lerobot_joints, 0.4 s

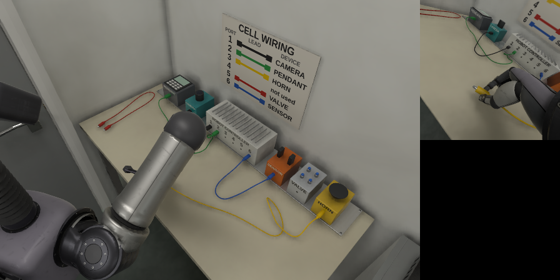R joints 125 19 22 132 20 47 -10, 434 -53 54, 9 34 -94, 97 -26 0, 4, tips 12 26 104, 14 48 106, 6 38 53, -8 35 47. Torso joints 768. Base. Camera -87 -435 905, 65 23 -72, 33 -94 -1
{"j1.pos": 125.0, "j2.pos": 18.6, "j3.pos": 22.3, "j4.pos": 131.6, "j5.pos": 19.6, "j6.pos": 47.3, "j7.pos": -9.6, "grip.pos": 5, "thumb_x.pos": 12.3, "thumb_y.pos": 26.3, "thumb_z.pos": 104.5, "index_x.pos": 13.5, "index_y.pos": 47.6, "index_z.pos": 105.6, "middle_x.pos": 5.8, "middle_y.pos": 37.7, "middle_z.pos": 52.7, "ring_x.pos": -8.2, "ring_y.pos": 35.3, "ring_z.pos": 47.1, "t1.pos": 767.6, "forward.pos": 0.0, "left.pos": 0.0, "turn_left.pos": 0.0}

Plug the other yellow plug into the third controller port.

{"j1.pos": 125.2, "j2.pos": 10.1, "j3.pos": 31.8, "j4.pos": 130.5, "j5.pos": 50.4, "j6.pos": 61.4, "j7.pos": -0.2, "grip.pos": 0, "thumb_x.pos": 14.4, "thumb_y.pos": 43.5, "thumb_z.pos": 98.9, "index_x.pos": 16.1, "index_y.pos": 32.2, "index_z.pos": 99.2, "middle_x.pos": 5.8, "middle_y.pos": 37.7, "middle_z.pos": 52.5, "ring_x.pos": -8.2, "ring_y.pos": 35.8, "ring_z.pos": 47.0, "t1.pos": 767.6, "forward.pos": 0.1, "left.pos": 0.0, "turn_left.pos": 0.0}
